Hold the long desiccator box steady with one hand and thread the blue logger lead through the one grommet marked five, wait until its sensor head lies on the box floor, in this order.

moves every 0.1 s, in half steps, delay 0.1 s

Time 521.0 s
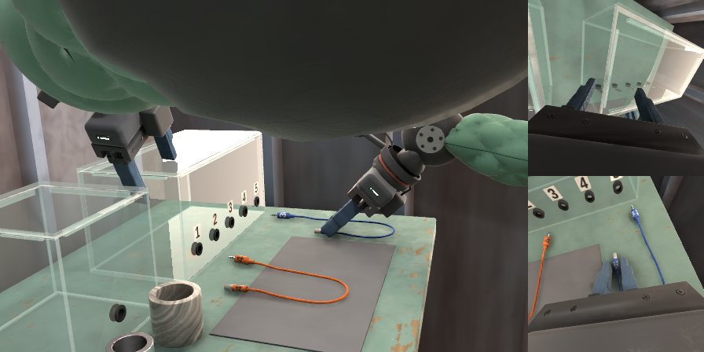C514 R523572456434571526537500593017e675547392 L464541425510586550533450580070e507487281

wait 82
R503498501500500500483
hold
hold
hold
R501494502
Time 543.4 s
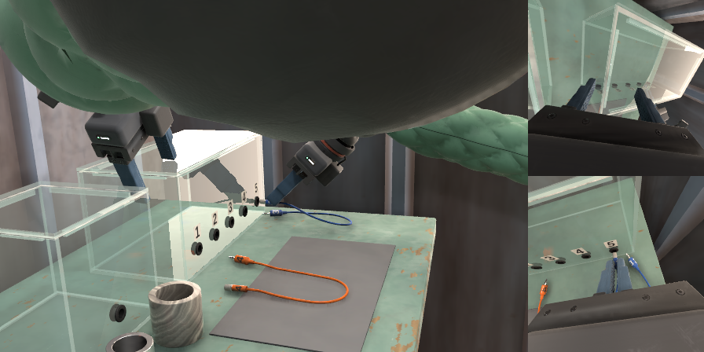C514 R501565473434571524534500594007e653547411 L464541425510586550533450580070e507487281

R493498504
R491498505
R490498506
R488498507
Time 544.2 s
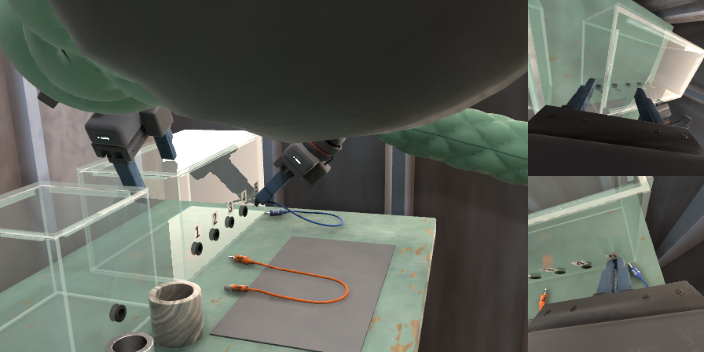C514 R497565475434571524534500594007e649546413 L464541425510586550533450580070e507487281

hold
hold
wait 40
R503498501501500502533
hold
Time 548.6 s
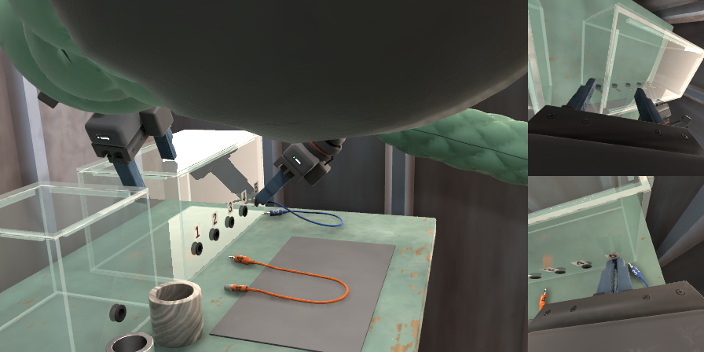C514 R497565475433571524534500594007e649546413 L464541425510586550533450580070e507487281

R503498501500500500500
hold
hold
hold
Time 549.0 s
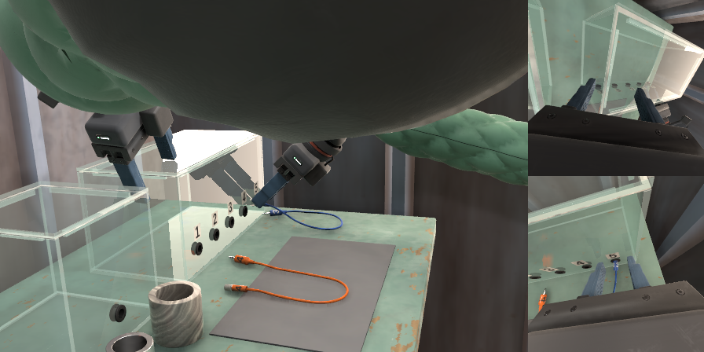C514 R497565474433571524534500594040e649546413 L464541425510586550533450580070e507487281

R511502496
R526512490
R538518486
R540518485
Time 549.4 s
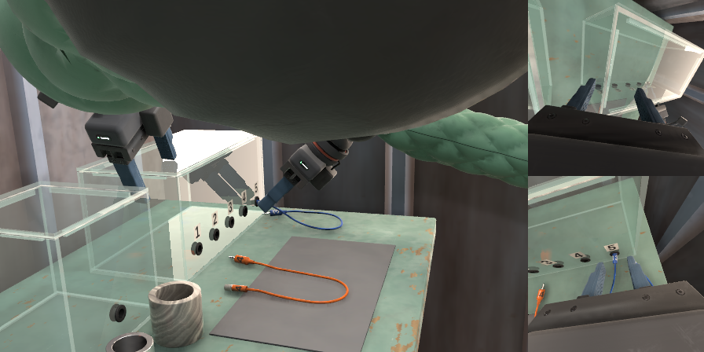C514 R500567473433571524534500594040e651547412 L464541425510586550533450580070e507487281

R533514488
R516506496
hold
hold
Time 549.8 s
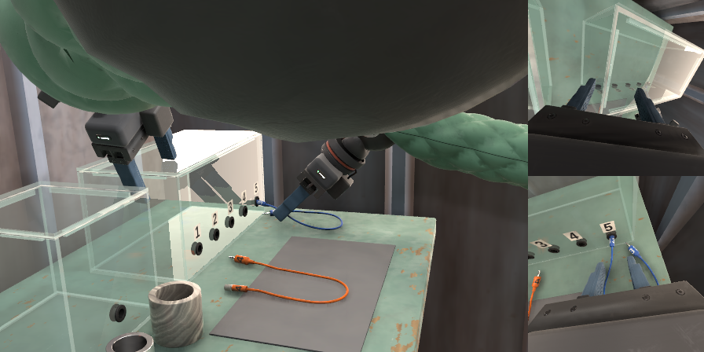C514 R505569471433571524534500594040e658548409 L464541425510586550533450580070e507487281

hold
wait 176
R503498501500500500460
hold
hold
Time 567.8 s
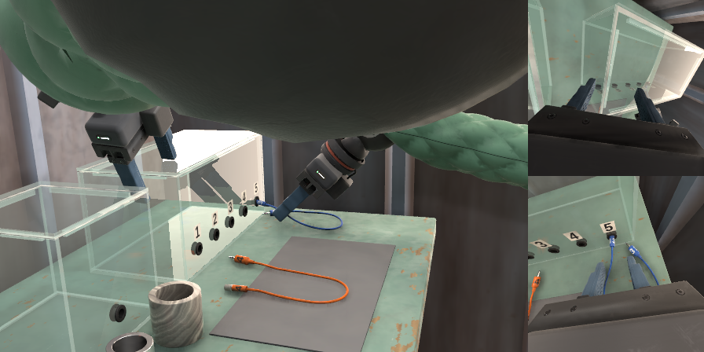C514 R505569471433571524534500594039e658548409 L464541425510586550533450580070e507487281

hold
hold
hold
hold
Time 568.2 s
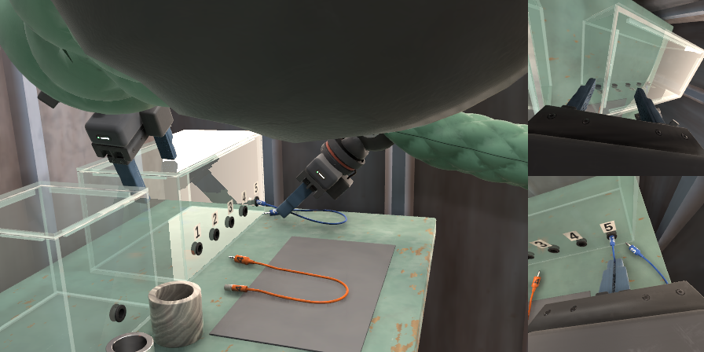C514 R505570471433571524534500594002e658548409 L464541425510586550533450580070e507487281

R496496505
R486494508
R481492511
R481492511
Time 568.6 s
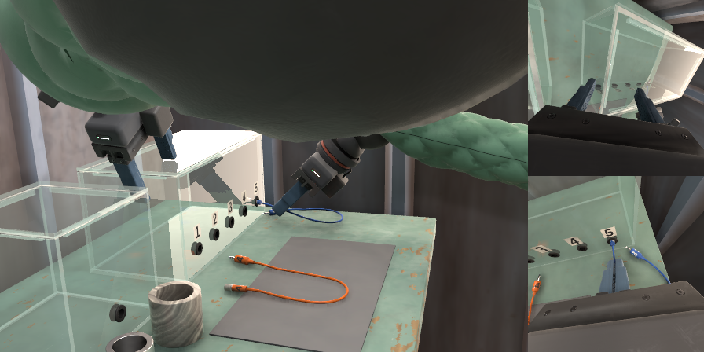C514 R502569472433571524534500594002e655547410 L464541425510586550533450580070e507487281

R479492512
R479492512
R489494509
R498496504
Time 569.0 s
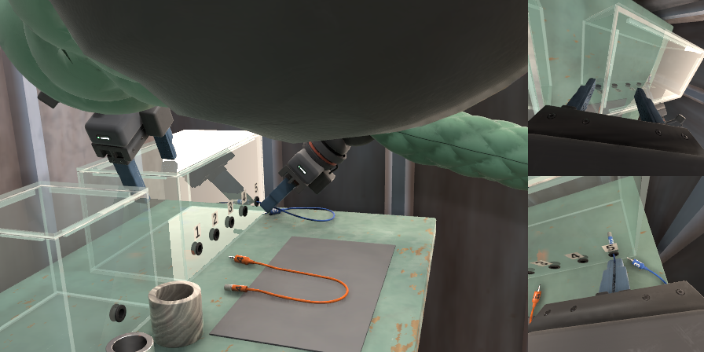C514 R498568474434571524534500594002e651547413 L464541425510586550533450580070e507487281

hold
hold
hold
hold
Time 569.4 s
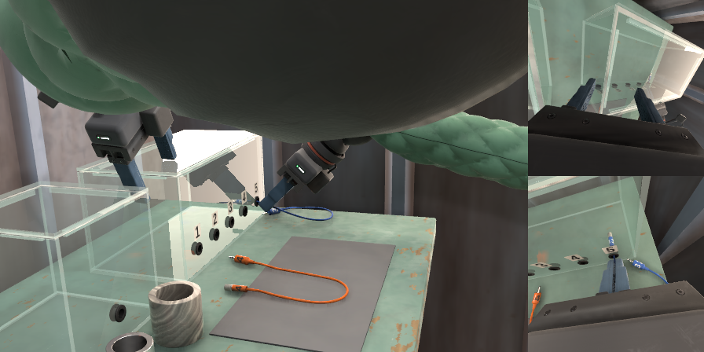C514 R498568474433571524534500594002e650547413 L464541425510586550533450580070e507487281

hold
hold
hold
hold
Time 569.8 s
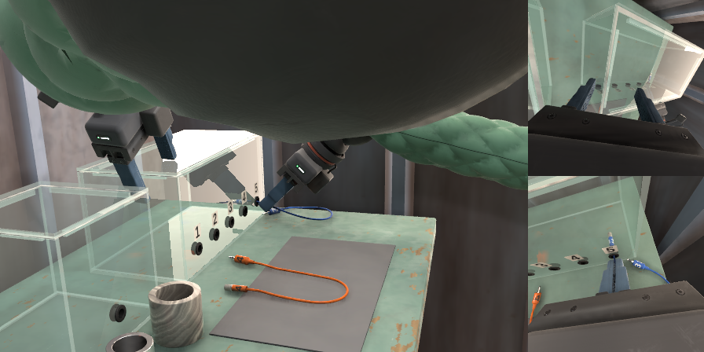C514 R498568474433571524534500594002e650547413 L464541425510586550533450580070e507487281

hold
hold
hold
hold
hold
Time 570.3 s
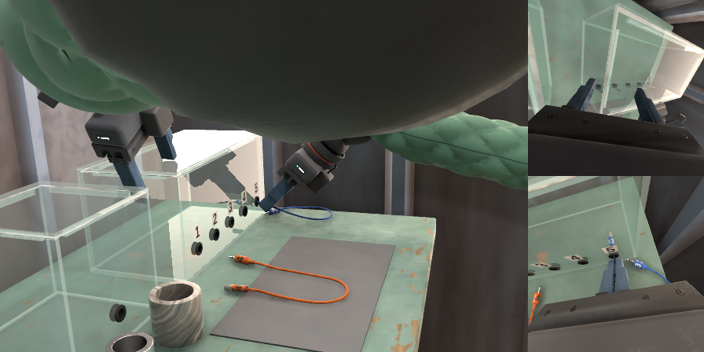C514 R498568474433571524534500594002e650547413 L464541425510586550533450580070e507487281

hold
hold
hold
hold
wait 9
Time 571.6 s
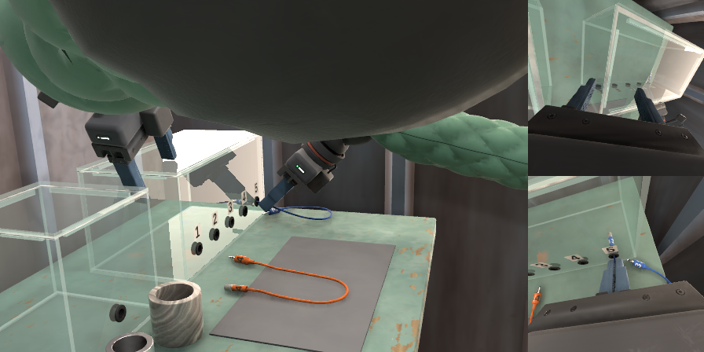C514 R498568474433571524534500594002e650547413 L464541425510586550533450580070e507487281

hold
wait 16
R503498501500500500538
hold
hold
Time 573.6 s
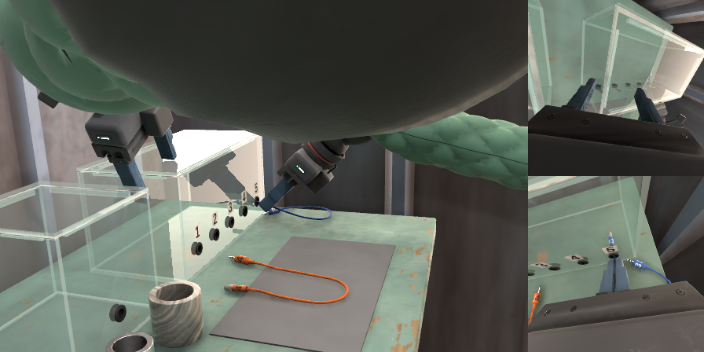C514 R498568474434571524534500594002e650547413 L464541425510586550533450580070e507487281

hold
hold
hold
R504498500
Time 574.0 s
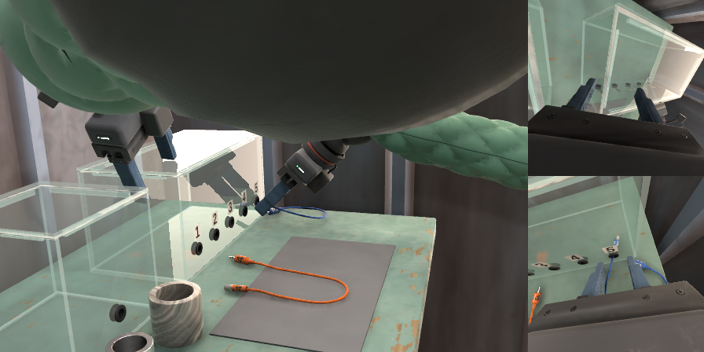C514 R498568474434571524534500594040e650547413 L464541425510586550533450580070e507487281

R518500492
R537504484
R544508480
R542508481e524504477
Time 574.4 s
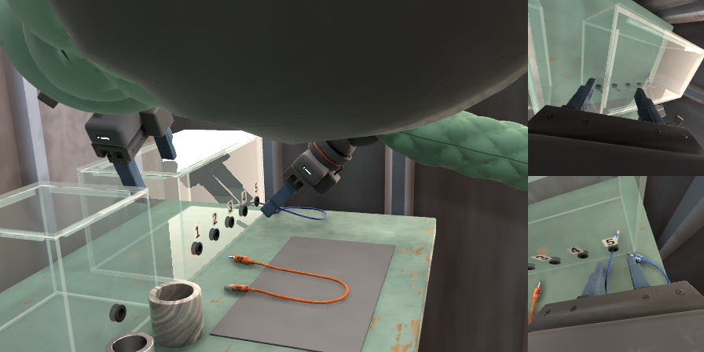C514 R502568472434571524534500594040e654547411 L464541425510586550533450580070e507487281

R525504488e509502483
Re495500498
hold
hold
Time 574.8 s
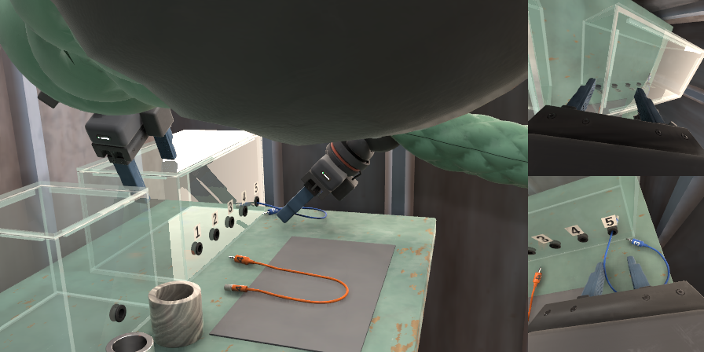C514 R507570469433571524534500594040e659548407 L464541425510586550533450580070e507488281

hold
hold
hold
hold
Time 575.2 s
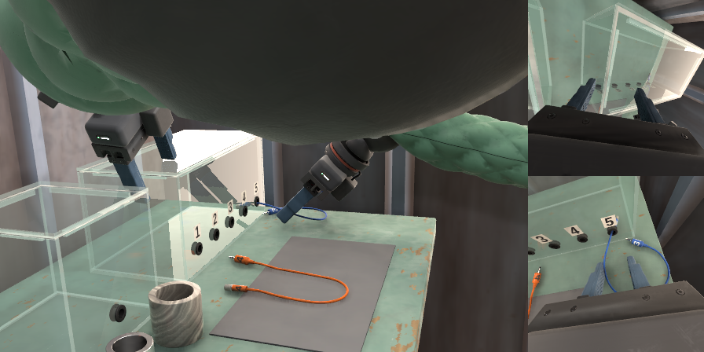C514 R507570470434571524534500594040e659548407 L464541425510586550533450580070e507488281

hold
hold
hold
hold
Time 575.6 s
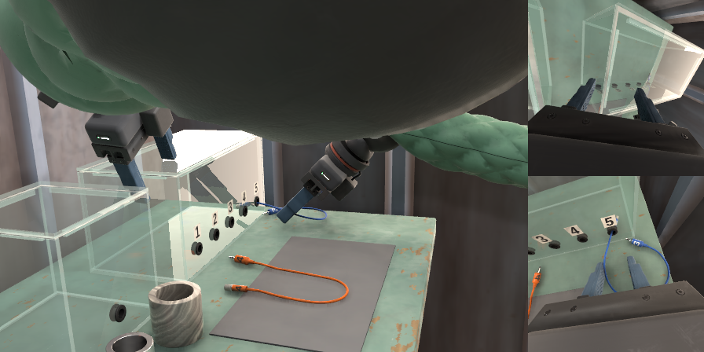C514 R507570470434571524534500594040e659548407 L464541425510586550533450580070e507488281

hold
hold
hold
hold
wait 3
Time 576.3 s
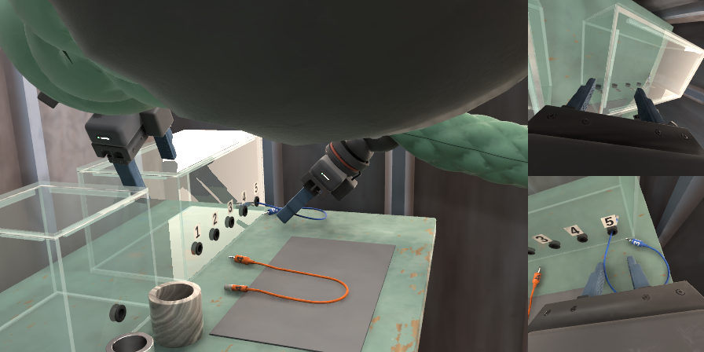C514 R507570470434571524534500594040e659548407 L464541425510586550533450580070e507488281

hold
hold
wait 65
R503496501498500501460
hold
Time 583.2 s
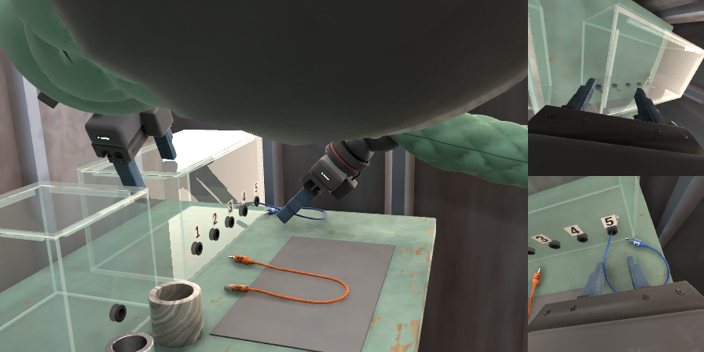C514 R507570470434571524534500594040e659548407 L464541425510586550533450580070e507488281

R503498501
hold
hold
hold
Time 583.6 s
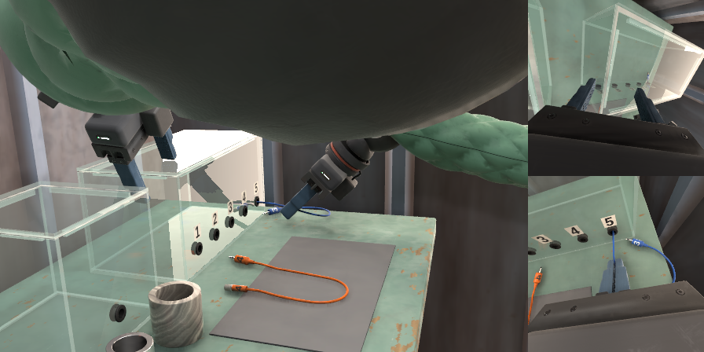C514 R507570469433571523534500594002e659548407 L464541425510586550533450580070e507488281

R496498505
R485498511
R477496516
R475496517
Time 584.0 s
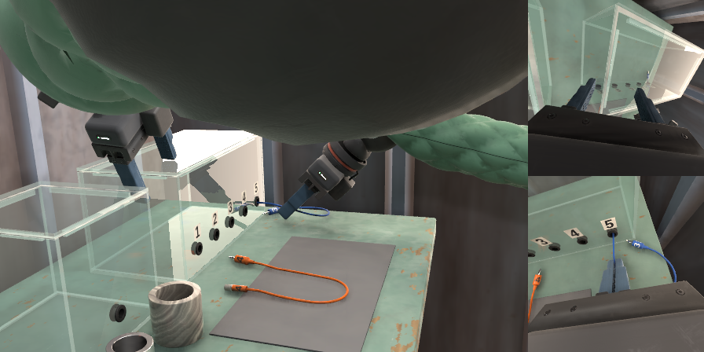C514 R505570470433571523534500594002e657548408 L464541425510586550533450580070e507488281

R477498516
R474496515
R481496511
hold
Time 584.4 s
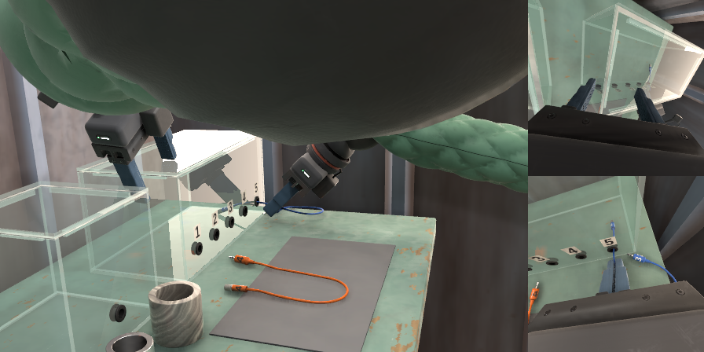C514 R498570474433571523534500594002e650547412 L464541425510586550533450580070e507488281

hold
hold
hold
hold
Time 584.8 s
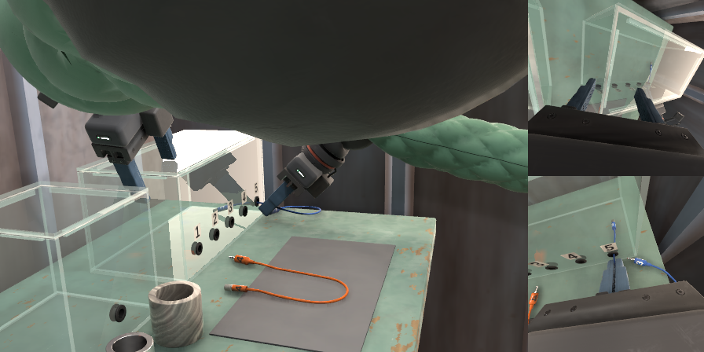C514 R498570474433571523534500594002e650547412 L464541425510586550533450580070e507488281

hold
hold
hold
hold
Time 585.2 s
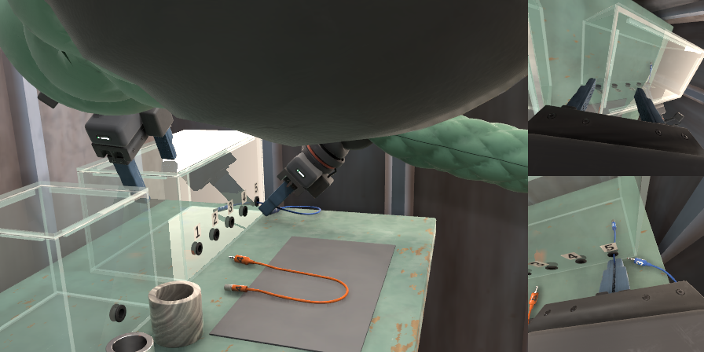C514 R498570474433571523534500594002e650547412 L464541425510586550533450580070e507488281

hold
hold
hold
hold
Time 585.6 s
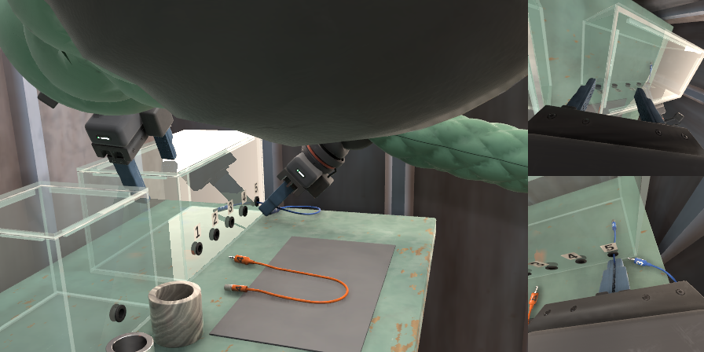C514 R498570474433571523534500594002e650547412 L464541425510586550533450580070e507488281

hold
hold
hold
hold
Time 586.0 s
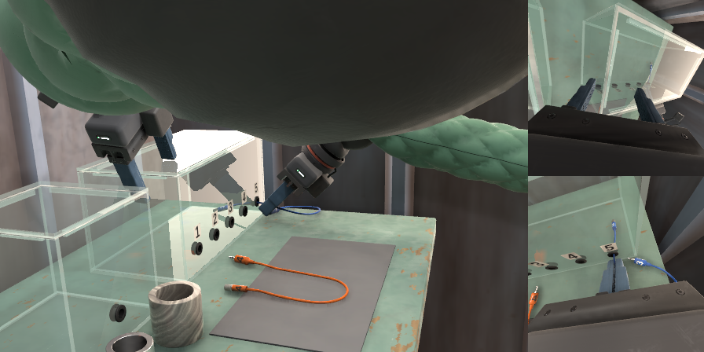C514 R498570474433571523534500594002e650547412 L464541425510586550533450580070e507488281

hold
hold
hold
hold
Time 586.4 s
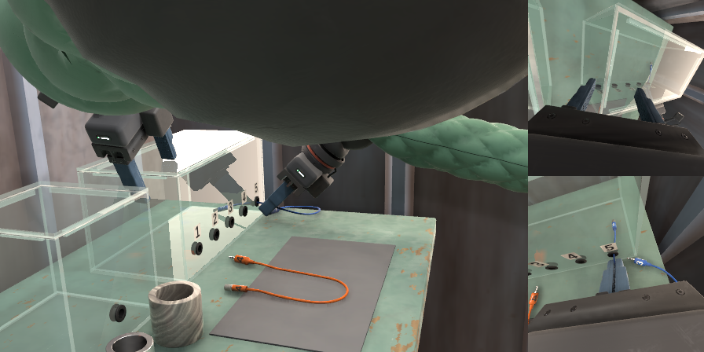C514 R498570474433571523534500594002e650547412 L464541425510586550533450580070e507488281

hold
hold
hold
hold
hold
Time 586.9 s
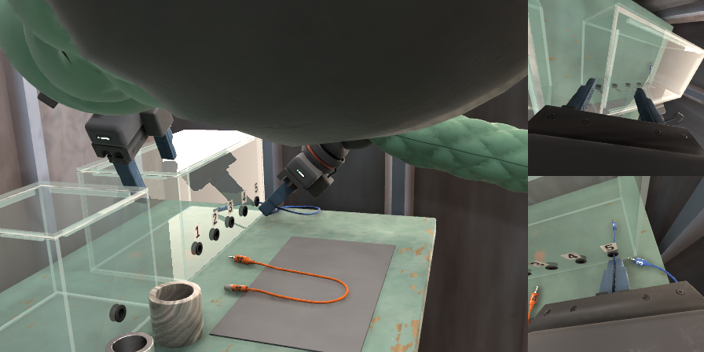C514 R498570474433571523534500594002e650547412 L464541425510586550533450580070e507488281

hold
hold
hold
hold
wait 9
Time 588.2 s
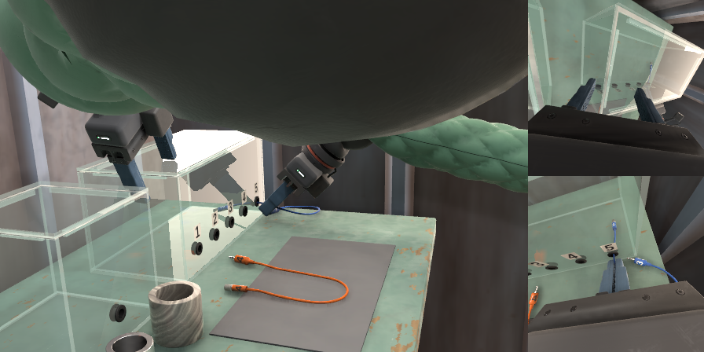C514 R498570474433571523534500594002e650547412 L464541425510586550533450580070e507488281

hold
hold
hold
hold
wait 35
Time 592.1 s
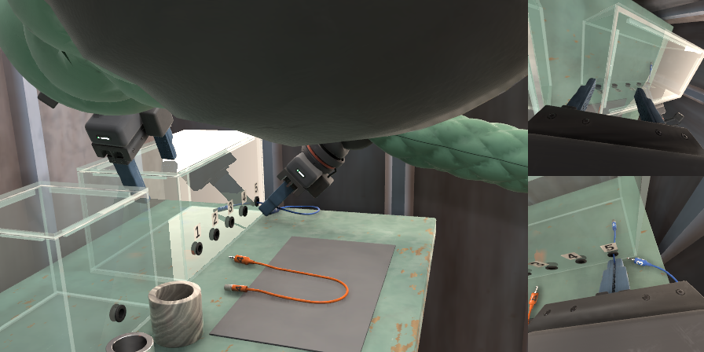C514 R498570474433571523534500594002e650547412 L464541425510586550532450580070e507488281

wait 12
R503498501500500500534
hold
hold
hold
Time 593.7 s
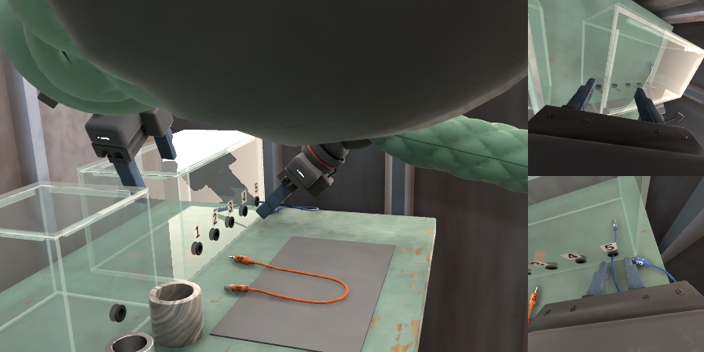C514 R498570474433571523534500594036e650547412 L464541425510586550532450580070e507488281

hold
R511498496
R527502487
R538504481
